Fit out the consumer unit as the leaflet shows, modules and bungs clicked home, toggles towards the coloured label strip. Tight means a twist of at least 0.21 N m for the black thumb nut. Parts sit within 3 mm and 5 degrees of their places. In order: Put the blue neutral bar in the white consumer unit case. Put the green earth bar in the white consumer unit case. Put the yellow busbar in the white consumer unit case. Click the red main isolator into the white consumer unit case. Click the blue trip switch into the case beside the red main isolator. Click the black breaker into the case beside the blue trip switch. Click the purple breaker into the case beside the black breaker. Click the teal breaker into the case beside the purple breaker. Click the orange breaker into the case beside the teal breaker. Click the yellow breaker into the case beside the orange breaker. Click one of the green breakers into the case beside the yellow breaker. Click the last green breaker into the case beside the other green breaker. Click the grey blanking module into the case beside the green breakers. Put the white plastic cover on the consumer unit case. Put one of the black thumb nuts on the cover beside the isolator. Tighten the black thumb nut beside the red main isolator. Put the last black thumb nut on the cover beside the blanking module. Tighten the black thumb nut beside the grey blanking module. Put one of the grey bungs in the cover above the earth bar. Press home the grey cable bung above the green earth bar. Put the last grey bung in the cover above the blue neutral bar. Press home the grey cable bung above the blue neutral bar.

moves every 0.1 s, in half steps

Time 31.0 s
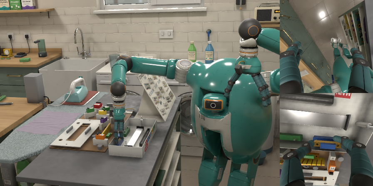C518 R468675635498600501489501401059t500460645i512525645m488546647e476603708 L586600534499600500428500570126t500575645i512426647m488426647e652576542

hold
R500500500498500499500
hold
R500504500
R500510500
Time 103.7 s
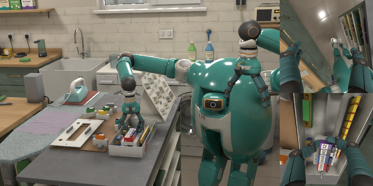C518 R483673646504600499600496496026t500477644i512508642m488531647e479602721 L585601533499600500428500570126t500575645i512426647m488426647e653575542

hold
R501494498500500500500
hold
R500500500
hold
R502498501
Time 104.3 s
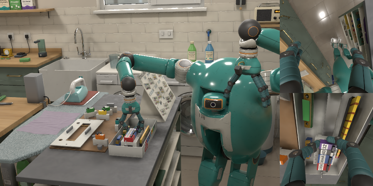C518 R483673646504600498600496496026t500476644i512508642m488530648e479602721 L586600534499600500428500570126t500575645i512426647m488426647e653575542

hold
R500500500
L500502500
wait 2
Rt500516495m500478494
R500496500t500508498m500489498
R500494500500502500500t500499500m500500501
R500494500t500498500i500502500m500502500
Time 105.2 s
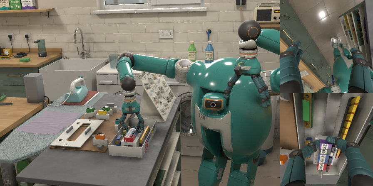C518 R483673646504600498600496496027t500476645i512508642m488531648e479602721 L585601533499600500428500570126t500575645i512426647m488426647e653575542

R500494500500500500500t500497499i500503500m500503499
Rt500497499i500505500m500503499
R500498500t500491500i500516502m500507499
R501488503500502500500t500483501i500528504m500514499
R498476508502508501500t500477501i500534504m500520499
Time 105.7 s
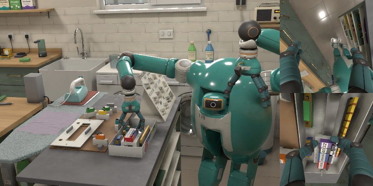C518 R483672646504600498600496496041t500469644i512517643m488537647e479602721 L585601533499600500428500570126t500575645i512426647m488426647e653575542

R487468525502528501500i500527502m500514499
R477470545503550499500t500490500m500505499
R471478555503566499500i500507500
R472488558503572499500i500503500
R471492555504574500500i500502500
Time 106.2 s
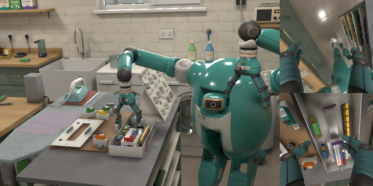C518 R478665656503600499590497457084t500449645i512549646m488551646e485596732 L585601534499600500429500570126t500575645i512426647m488426647e653575542

R473492552504574500500
R473492552503574502500
R472492553502576501500
R473490556502574501500
R472492558502568501500
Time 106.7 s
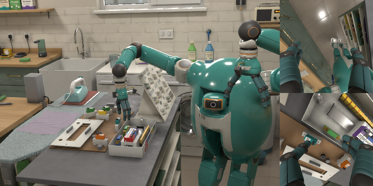C518 R470662672501600499534499406084t500449645i512550646m488550646e493591742 L585601534499600500428500570126t500575645i512426647m488426647e653575542

R472494553502558501500
R475498548502546501500
R483508532502526501500
R492516514
R498512503
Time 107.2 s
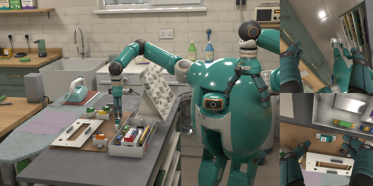C518 R465663682500600500501500400084t500449645i512550646m488550646e498589747 L586601534499600500428500570126t500575645i512426647m488426647e653575542

R499504502500500500500
hold
hold
hold
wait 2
R501516498t500509500i500491500m500491500
